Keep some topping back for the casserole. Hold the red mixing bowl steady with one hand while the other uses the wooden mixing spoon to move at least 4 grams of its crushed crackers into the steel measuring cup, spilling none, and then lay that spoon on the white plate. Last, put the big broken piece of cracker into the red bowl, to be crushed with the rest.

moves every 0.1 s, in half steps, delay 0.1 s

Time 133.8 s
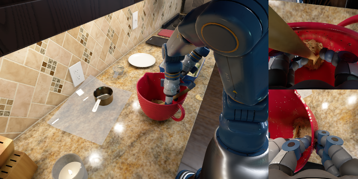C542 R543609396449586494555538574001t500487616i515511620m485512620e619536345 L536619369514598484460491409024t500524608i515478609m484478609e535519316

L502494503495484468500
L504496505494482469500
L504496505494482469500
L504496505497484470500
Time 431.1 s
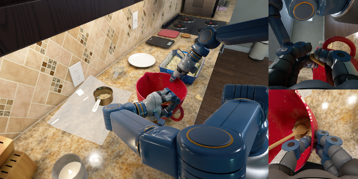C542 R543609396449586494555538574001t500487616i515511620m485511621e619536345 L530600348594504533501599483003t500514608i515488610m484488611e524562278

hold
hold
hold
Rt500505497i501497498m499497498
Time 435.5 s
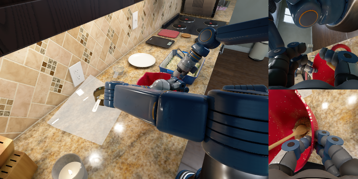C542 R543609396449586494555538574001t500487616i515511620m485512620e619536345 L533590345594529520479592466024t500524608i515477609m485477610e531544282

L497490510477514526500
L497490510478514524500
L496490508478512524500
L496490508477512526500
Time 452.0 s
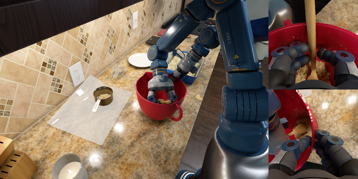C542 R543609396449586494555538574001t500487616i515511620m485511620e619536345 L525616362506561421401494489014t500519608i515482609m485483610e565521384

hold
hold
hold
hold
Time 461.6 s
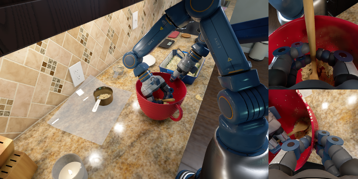C542 R543609396449586494555538574001t500487616i515511620m485511620e619536345 L527616365562562451424531443008t500516607i515485608m485485609e548529385

L502502499502492496500
Lt500498499
L500500500i500502499
hold
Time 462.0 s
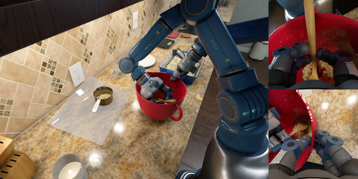C542 R543609396449586494555538574001t500487616i515511620m485511620e619536345 L527617365569559458431536437009t500516607i515485608m485486609e545531385

Lm500502499
Lt500499500i500501500m500501500
Lt500501500i500499500m500499500
hold
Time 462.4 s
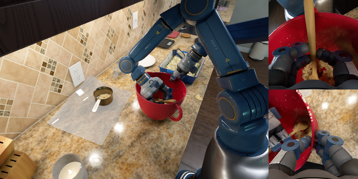C542 R543609396449586494555538574001t500487616i515511620m485511620e619536345 L527617366569559458431536438009t500516607i515485609m485485609e545531386

Lt500502500i500498500m500498500
hold
Rt500506497i500496498
Li500500499m500499500
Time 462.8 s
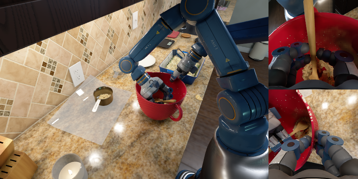C542 R543609396449586494555538574001t500487616i515511620m485511620e619536345 L527617366569559458431536438012t500518607i515483609m485484610e545531386

Li499500500
Lt500501500i500500501
Lm500499500
hold
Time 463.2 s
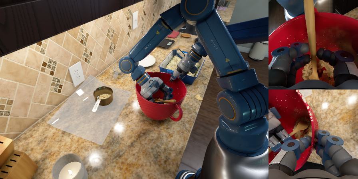C542 R543609396449586494555538574001t500487616i515511620m485511620e619536345 L527617366569559458431536438013t500518607i515483609m485483610e545531386

hold
hold
hold
hold
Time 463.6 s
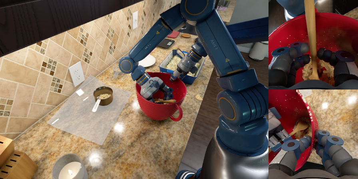C542 R543609396449586494555538574001t500487616i515511620m485511620e619536345 L527617366569559458431536438014t500519607i515483610m485482610e545531386

hold
hold
hold
hold
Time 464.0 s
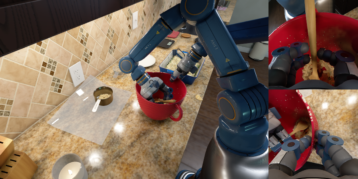C542 R543609396449586494555538574001t500487616i515511620m485511620e619536345 L527617366569559458431536438014t500519607i515483610m485482610e545531386

hold
hold
hold
hold
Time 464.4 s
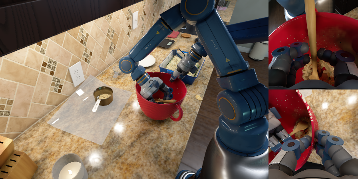C542 R543609396449586494555538574001t500487616i515511620m485511620e619536345 L527617366569559458431536438014t500519607i515483610m485482610e545531386

hold
hold
hold
hold
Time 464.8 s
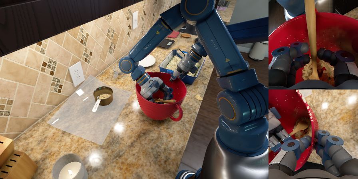C542 R543609396449586494555538574001t500487616i515511620m485511620e619536345 L527617366569559458431536438014t500519607i515483610m485482610e545531386

hold
hold
hold
hold
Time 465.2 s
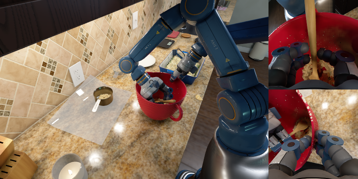C542 R543609396449586494555538574001t500487616i515511620m485511620e619536345 L527617366569559458431536438014t500519607i515483610m485482610e545531386

hold
hold
hold
hold
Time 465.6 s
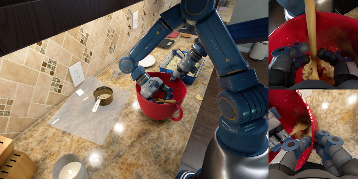C542 R543609396449586494555538574001t500487616i515511620m485511620e619536345 L527617366569559458431536438014t500519607i515483610m485482610e545531386

hold
hold
hold
hold
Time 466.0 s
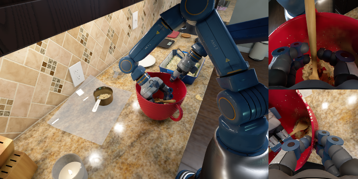C542 R543609396449586494555538574001t500487616i515511620m485511620e619536345 L527617366569559458431536438014t500519607i515483610m485482610e545531386

hold
hold
hold
hold
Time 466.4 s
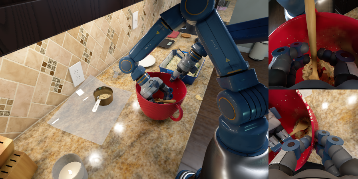C542 R543609396449586494555538574001t500487616i515511620m485511620e619536345 L527617366569559458431536438014t500519607i515483610m485482610e545531386

hold
hold
hold
L500500497496508508500t500502501i500498500m500498500
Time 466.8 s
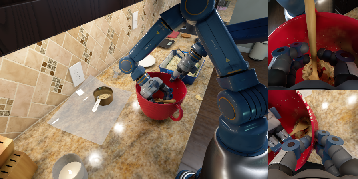C542 R543609396449586494555538574001t500487616i515511620m485511620e619536345 L527617366569559458431536438014t500519607i515483610m485482610e545531386

L499500496494514518500
L499498498492520522500m500499500
L499498498492524522500t500501500
L500500500492526522500
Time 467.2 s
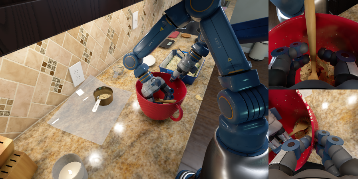C542 R543609396449586494555538574001t500487616i515511620m485511620e619536345 L527617365557564449422525444017t500521608i515481610m485481610e550527384

L502500499490526523500e538480496
L499498498491524525500
L500498500493524523500
L502500499493524521500
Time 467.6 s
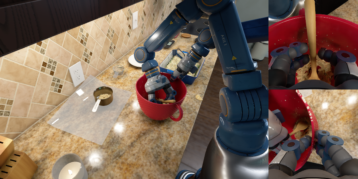C542 R543609396449586494555538574001t500487616i515511620m485511620e619536345 L527617365534569436409507459018t500521608i515481610m485481610e557522383

L502500499492520516500
L500498500495512509500e521498504
hold
hold
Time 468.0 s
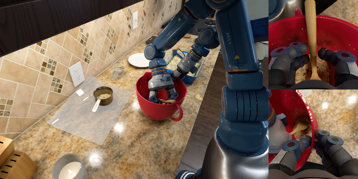C542 R543609396449586494555538574001t500487616i515511620m485511620e619536345 L527617365516568429404494472018t500521608i515481610m485481610e563520382

hold
L500500500
hold
hold
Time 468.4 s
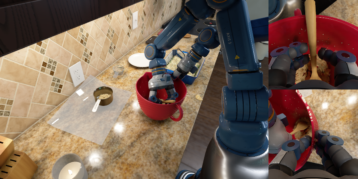C542 R543609396449586494555538574001t500487616i515511620m485511620e619536345 L527617365516568429404494472018t500521608i515481610m485481610e563520382

hold
hold
L499500498t500495500i500505500m500505500
Lt500497499i500503499m500502499
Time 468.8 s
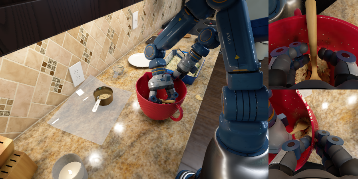C542 R543609396449586494555538574001t500487616i515511620m485511620e619536345 L527617365516568429404494472018t500521608i515481610m485481610e563520382

L499500498t500498500m500502500
Lt500498499i500502499m500502499
Lt500496498i500503498m500504498
Lt500494496i500505497m500505497
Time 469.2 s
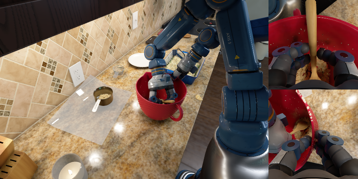C542 R543609396449586494555538574001t500487616i515511620m485511620e619536345 L527617365516568429404494472012t500518608i515483609m485483609e563521382

Lt500495497
Li500504498
Ri501495498m499497499 Li500503499
Lt500497499m500503499
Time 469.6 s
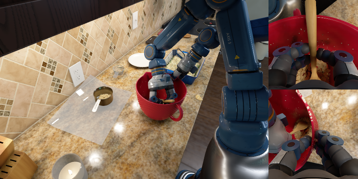C542 R543609396449586494555538574001t500487616i515511620m485511620e619536345 L527617365516568429404494472009t500516607i515485608m485485608e563521382

hold
hold
Lt500497498
hold
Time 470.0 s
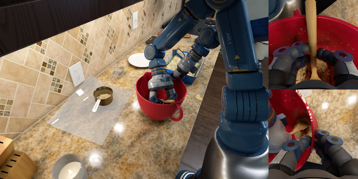C542 R543609396449586494555538574001t500487616i515511620m485511620e619536345 L527617365516568429404494472009t500517607i515485609m485485609e563521382

hold
Lt500498499i500502499m500502499
hold
hold
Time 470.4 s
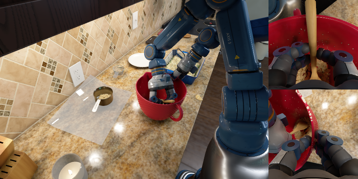C542 R543609396449586494555538574001t500487616i515511620m485511620e619536345 L527617365516568429404494472009t500517607i515485609m485485609e563521382

hold
hold
hold
hold
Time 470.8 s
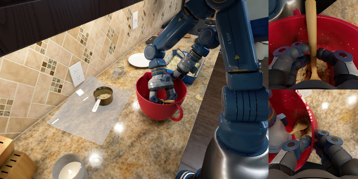C542 R543609396449586494555538574001t500487616i515511620m485511620e619536345 L527617365516568429404494472009t500517608i515485609m485485609e563521382

hold
hold
Ri500496498m500498499
hold
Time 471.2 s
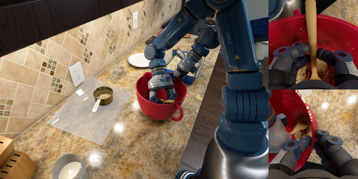C542 R543609396449586494555538574001t500487616i515511620m485511620e619536345 L527617365516568429404494472009t500517608i515485609m485485609e563521382

Lt500498499
hold
hold
hold
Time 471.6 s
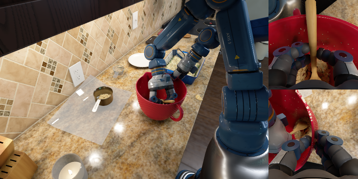C542 R543609396449586494555538574001t500487616i515511620m485511620e619536345 L527617365516568429404494472010t500517608i515485609m485485609e563521382

hold
hold
hold
hold
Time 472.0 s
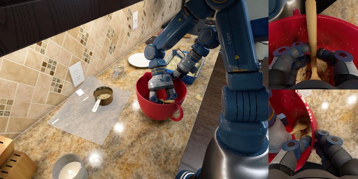C542 R543609396449586494555538574001t500487616i515511620m485511620e619536345 L527617365516568429404494472010t500517608i515485609m485485609e563521382

hold
hold
hold
hold
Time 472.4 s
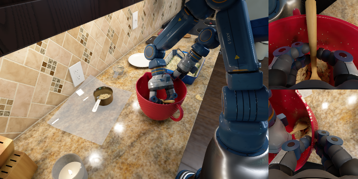C542 R543609396449586494555538574001t500487616i515511620m485511620e619536345 L527617365516568429404494472010t500517608i515485609m485485609e563521382

Lt500497498
L500498500t500494495i500505497m500505497
Lt500491492i500508495m500508495
Lt500491493
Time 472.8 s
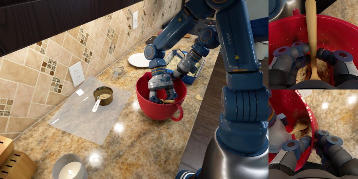C542 R543609396449586494555538574001t500487616i515511620m485511620e619536345 L527617365516568429404494472009t500517607i515485609m485485609e563520382

hold
hold
hold
hold
L500494497
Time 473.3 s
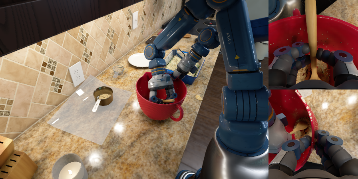C542 R543609396449586494555538574001t500487616i515511620m485511620e619536345 L527617365516568429404494472007t500516606i515486608m485486609e563520382

L504480492496496495500
L507468487493492491500
L512464486489490486500
L516466488486488485500
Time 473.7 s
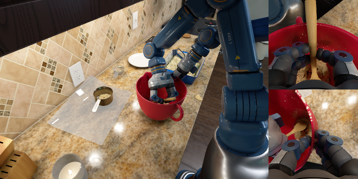C542 R543609396449586494555538574001t500487616i515511620m485511620e619536345 L527613363521566428405497470007t500516606i515486608m485486609e562519380

L514474492489490489500
L509482493493494491500
L505490496496496495500
hold
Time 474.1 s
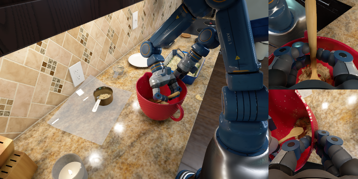C542 R543609396449586494555538574001t500487616i515511620m485511620e619536345 L530607361531558424407503463007t500516606i515486608m485486609e561519379

hold
hold
Le494498495
Le478492479
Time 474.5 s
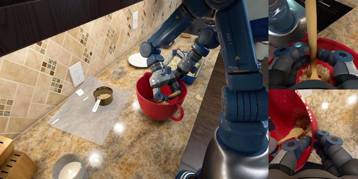C542 R543609396449586494555538574001t500487616i515511620m485511620e619536345 L530607361532557424407503462007t500516606i515486608m485486609e561519380

L500500497e470490468
Le471492469
Le473494472
Ri499496498m501498499 Le476496476
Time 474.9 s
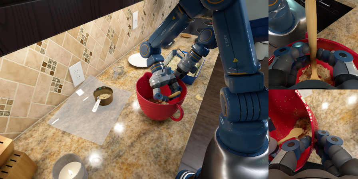C542 R543609396449586494555538574001t500487616i515511620m485511620e619536345 L530607361532557424407503462007t500516606i515486608m485486609e555518374

Le480498480
L501500502e482498484
L505498504497494500500e486502495
L509498505496486498500e492508506
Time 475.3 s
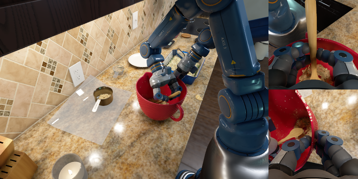C542 R543609396449586494555538574001t500487616i515511620m485511620e619536345 L531607361533557424408503462007t500516606i515486608m485486609e551517369

L513498507493478498500e494512515
L515496509490472497500
L517494509489468496500
L520494510491466495500t500492495
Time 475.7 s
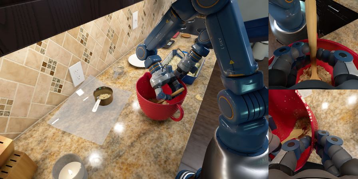C542 R543609396449586494555538574001t500487616i515511620m485511620e619536345 L534606363547551428416501446007t500516606i515486608m485486609e549519372

L519496508491466495500
L516498508489470496500
L512512506489482493500
L507526499491494492500
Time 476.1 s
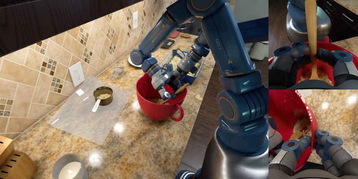C542 R543609396449586494555538574001t500487616i515511620m485511620e619536345 L537606364564544437431499428007t500516607i515486608m485486609e547522376

L503526498494500495500
L503520498500500500500
L498518501510500510500
L494518505518500519500
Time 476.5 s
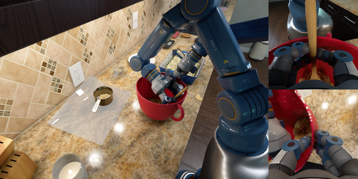C542 R543609396449586494555538574001t500487616i515511620m485511620e619536345 L538611364566541437432499427007t500516607i515486608m485486609e546527382

L492518509520500522500
L490518510520500522500
L487516513518500519500
L484514515515500516500
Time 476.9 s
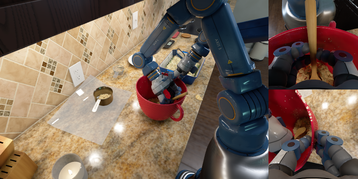C542 R543609396449586494555538574001t500487616i515511620m485511620e619536345 L536615366558560445432499427007t500516607i515486608m485486609e547522376

L482514519514500515500
L482512519514500515500
L485504514514500515500
L491494507514500515500
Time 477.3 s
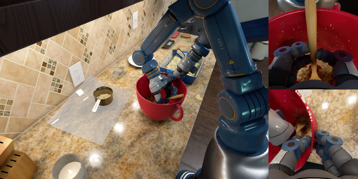C542 R543609396449586494555538574001t500487616i515511620m485511620e619536345 L532618370551571452432499427007t500516607i515486608m485486609e548520373

L495486504515500516500
L498482501516500518500
L498480501516500518500
L498480501516500518500
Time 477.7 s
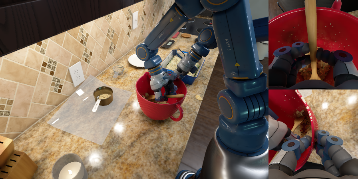C542 R543609396449586494555538574001t500487616i515511620m485511620e619536345 L531615371541582461432499427007t500516607i515486608m485486609e549514361

L500480500516500518500
L502480499516500518500
L503480498516500518500
L505480496516500518500
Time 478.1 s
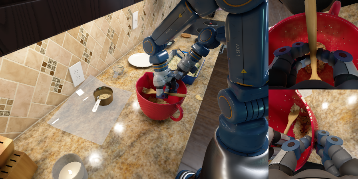C542 R543609396449586494555538574001t500487616i515511620m485511620e619536345 L531611371529591472432499426007t500516607i515486608m485486609e550509343

L511480489514500515500
L518480481511500511500
L519484482509500508500
L515488486505500506500
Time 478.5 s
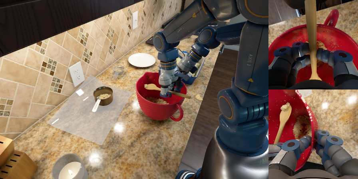C542 R543609396449586494555538574001t500487616i515511620m485511620e619536345 L534607368519596481432499426007t500516607i515486608m485486609e553508325

L508494494
hold
hold
hold
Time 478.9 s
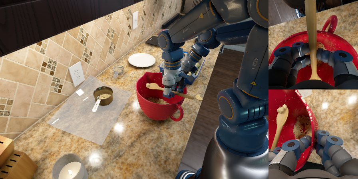C542 R543609396449586494555538574001t500487616i515511620m485511620e619536345 L536606367517597483432499426007t500516607i515486608m485486609e555508319

hold
hold
Rt500506496i501496498m499498499
hold
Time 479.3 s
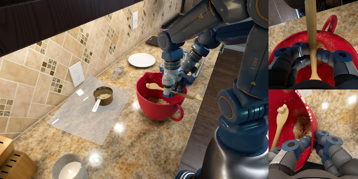C542 R543609396449586494555538574001t500487616i515511620m485511620e619536345 L536606367517597483432499426007t500516607i515486608m485486609e555508320

L502498499501500502500
L500494497505502506500
L501492494509502511500
L502490493509502515500
L502488493511502517500
